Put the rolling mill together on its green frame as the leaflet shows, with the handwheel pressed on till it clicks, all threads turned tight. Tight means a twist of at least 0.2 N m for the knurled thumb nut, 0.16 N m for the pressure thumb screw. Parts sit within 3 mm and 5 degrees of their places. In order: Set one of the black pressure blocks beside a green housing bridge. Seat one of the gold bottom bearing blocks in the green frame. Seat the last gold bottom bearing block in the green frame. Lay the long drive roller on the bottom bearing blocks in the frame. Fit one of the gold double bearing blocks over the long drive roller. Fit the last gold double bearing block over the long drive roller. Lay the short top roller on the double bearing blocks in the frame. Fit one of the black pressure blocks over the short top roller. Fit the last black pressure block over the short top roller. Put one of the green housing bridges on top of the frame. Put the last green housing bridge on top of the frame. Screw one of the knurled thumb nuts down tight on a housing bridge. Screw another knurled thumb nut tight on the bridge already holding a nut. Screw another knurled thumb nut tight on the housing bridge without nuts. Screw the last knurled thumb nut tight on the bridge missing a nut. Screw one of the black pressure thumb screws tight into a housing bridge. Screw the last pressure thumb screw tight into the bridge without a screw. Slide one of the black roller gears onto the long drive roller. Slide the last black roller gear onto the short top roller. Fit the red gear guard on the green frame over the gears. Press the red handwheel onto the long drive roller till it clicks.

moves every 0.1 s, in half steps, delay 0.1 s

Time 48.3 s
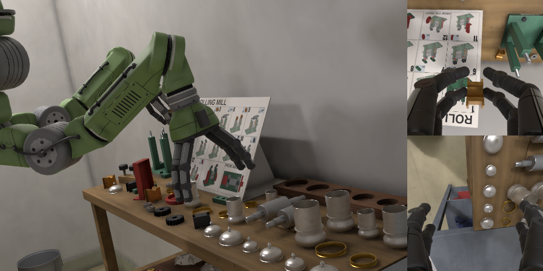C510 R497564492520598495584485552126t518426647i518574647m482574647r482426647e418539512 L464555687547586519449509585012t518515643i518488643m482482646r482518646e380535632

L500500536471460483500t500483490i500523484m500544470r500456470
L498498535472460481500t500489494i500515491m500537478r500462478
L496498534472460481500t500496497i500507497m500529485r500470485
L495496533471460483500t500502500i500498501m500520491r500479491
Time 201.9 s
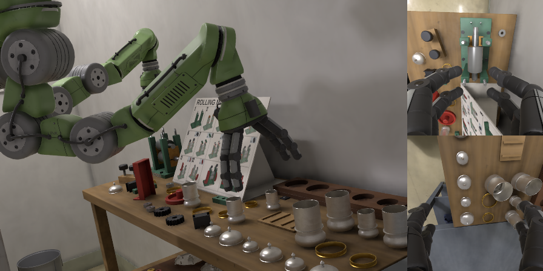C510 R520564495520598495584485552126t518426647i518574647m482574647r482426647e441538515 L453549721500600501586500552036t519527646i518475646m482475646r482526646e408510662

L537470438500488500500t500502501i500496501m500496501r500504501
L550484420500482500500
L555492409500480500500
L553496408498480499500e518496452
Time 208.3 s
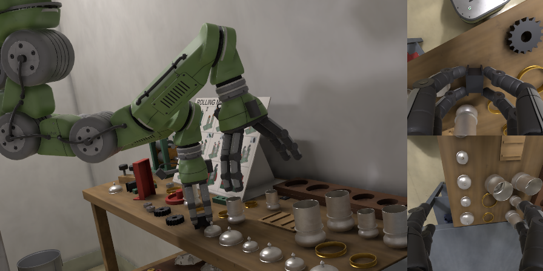C510 R520564495520598495584485552126t518426647i518574647m482574647r482426647e441537515 L483602559500600500493500600024t519519647i518479647m482480647r482519647e411543588

Lt500464479i500547468m500548467r500453467
Lr500455468
L497496501i500546469m500546468r500455469
L497494501
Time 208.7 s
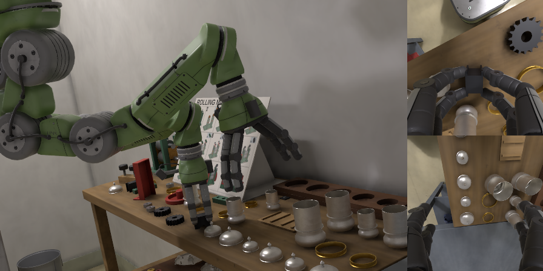C510 R520564495520598495584485552126t518426647i518574647m482574647r482426647e441537515 L483603559500600500493500600018t519515646i518481646m482482646r482517645e411543588

L497486501
L497478501
L497468501
L497458501
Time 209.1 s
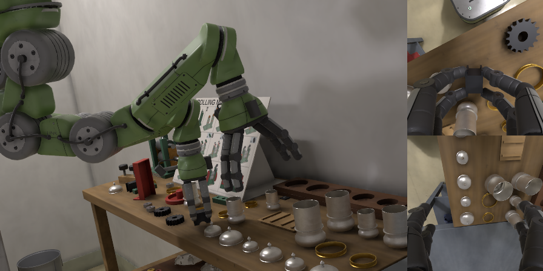C510 R520564495520598495584485552126t518426647i518574647m482574647r482426647e441537515 L483600559500600500493500600018t519515646i518481646m482482646r482516645e411542588

L499456502
L497462501
L497476501
hold
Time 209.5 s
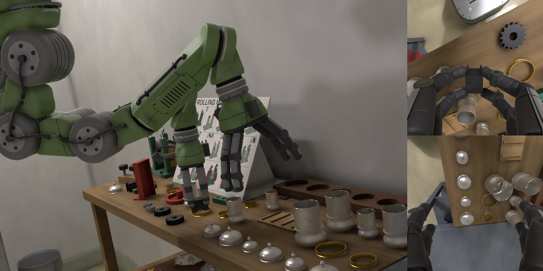C510 R520564495520598495584485552126t518426647i518574647m482574647r482426647e441537515 L483591559500600500493500600018t519515646i518481646m482482646r482516645e411539588

hold
hold
L497474501
L497448501
L497422501
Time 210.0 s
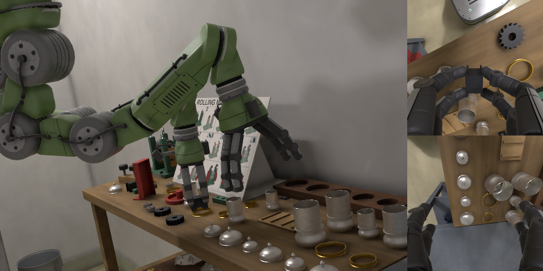C510 R520564495520598495584485552126t518426647i518574647m482574647r482426647e441537515 L483589559500600500493500600018t519515646i518481646m482482646r482516645e412537588

L498404503
L500394510
L501398520502498501500
L501412537
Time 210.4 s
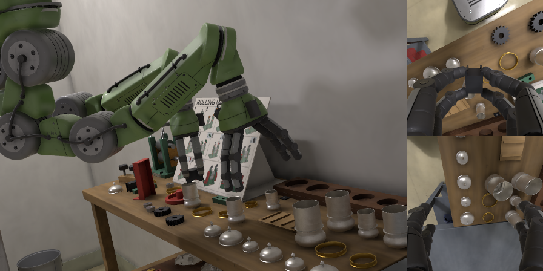C510 R520564495520598495584485552126t518426647i518574647m482574647r482426647e441537515 L483571560500600500493500600018t519515646i518481646m482482646r482516645e413526588

L503430553499496502500
L507452572499496502500
L506472587502494501500
L506488598502494501500
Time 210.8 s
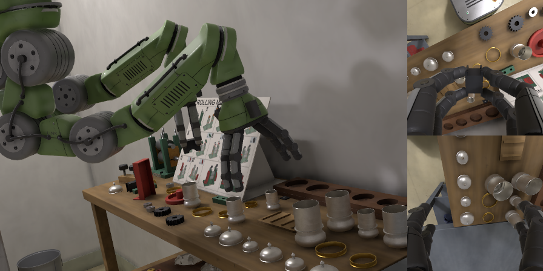C510 R520564495520598495584485552126t518426647i518574647m482574647r482426647e441537515 L484556571500600500491500600018t519515646i518481646m482482646r482516645e413516592

L507496604500494500500r500456470
L505496607500494500500
L502496608500492500500
L500498607502492501500
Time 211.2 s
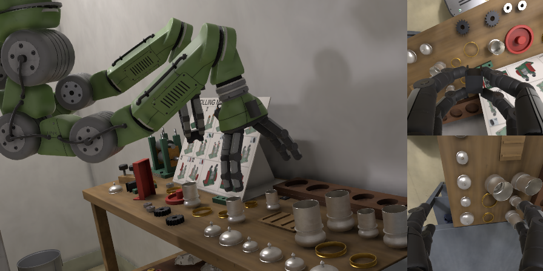C510 R520564495520598495584485552126t518426647i518574647m482574647r482426647e441537515 L486554593500600499486501599018t519515646i518481646m482482646r482516645e413516601

L497498607502494501500
L496498606500494500500
L493498606501492498500
L490496607503492499500
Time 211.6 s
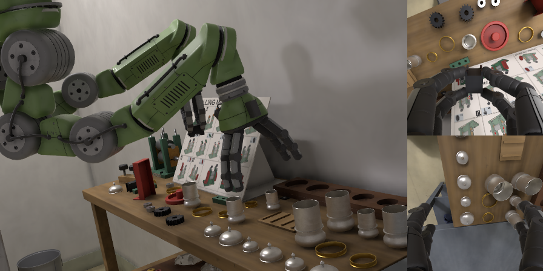C510 R520564495520598495584485552126t518426647i518574647m482574647r482426647e441537515 L487554616499600499481501598018t519515646i518481646m482482646r482516645e414515610

L487496607502492501500
L484498605500492500500
L481498606501492498500
L478498606501494498500
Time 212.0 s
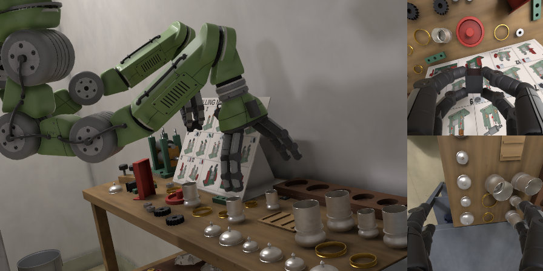C510 R520564495520598495584485552126t518426647i518574647m482574647r482426647e441537515 L485554639498600499475501597018t519515646i518481646m482482646r482516645e415515620

L475498604502494501500
L471498603502492501500
L469496602501492498500
L467496601501492498500
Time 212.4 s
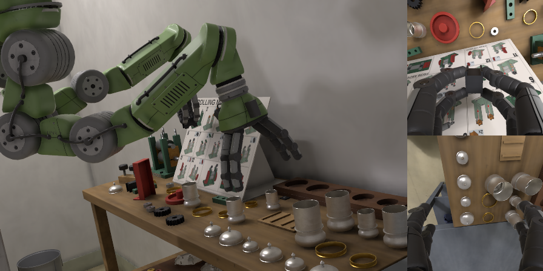C510 R520564495520598495584485552126t518426647i518574647m482574647r482426647e441537515 L480555662498600499470501595018t519515646i518481646m482482646r482516645e415515630

L463498601503492499500
L460498601502492501500
L457496599500492500500
L456496596501492498500
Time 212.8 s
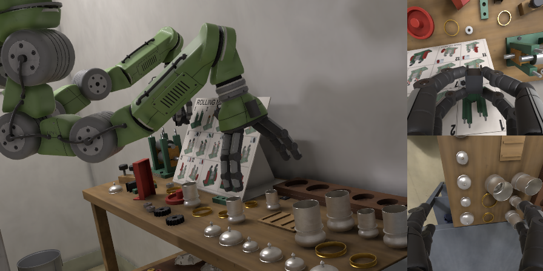C510 R520564495520598495584485552126t518426647i518574647m482574647r482426647e440537515 L473555684498600499464501593018t519515646i518481646m482482646r482516645e414514641

L453498594503492499500
L449498593503492499500
L447496592503492499500
L443496592503492499500i500546468r500456471
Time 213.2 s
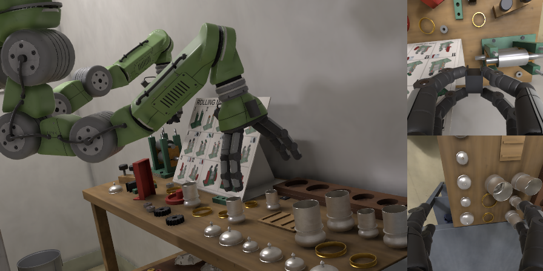C510 R520564495520598495584485552126t518426647i518574647m482574647r482426647e440537515 L464555705498600498459501591018t519515646i518481646m482482646r482516645e412512653

L442496589503494499500
L443500584502494501500
L448502576500492500500
L459508557
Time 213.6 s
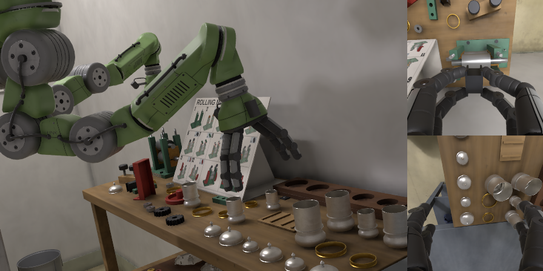C510 R520564495520598495584485552126t518426647i518574647m482574647r482426647e440537515 L452555724498600498454500589018t519515646i518481646m482482646r482516645e409510664

L474514535503498499500
L488528514
L497540501
L499542494
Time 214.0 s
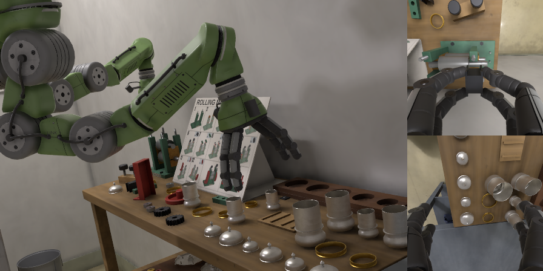C510 R520564495520598495584485552126t518426647i518574647m482574647r482426647e440537515 L445559734498600498452501588018t519515646i518481646m482482646r482516645e406510670

L499532497
L499516497
hold
hold
